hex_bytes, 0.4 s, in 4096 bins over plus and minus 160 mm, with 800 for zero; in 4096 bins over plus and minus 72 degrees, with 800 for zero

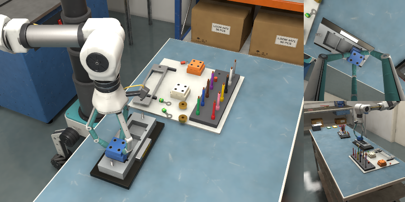R -123 669 575, 0 100 0, -41 0 -91, 40, tips 0 -21 198, 26 14 199, -26 14 199. Base. Camera 754, -3 67 74, 100 5 0

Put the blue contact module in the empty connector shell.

8007DE80B7DA7F9801DB18007E68047F38117F480F8147F3800800800
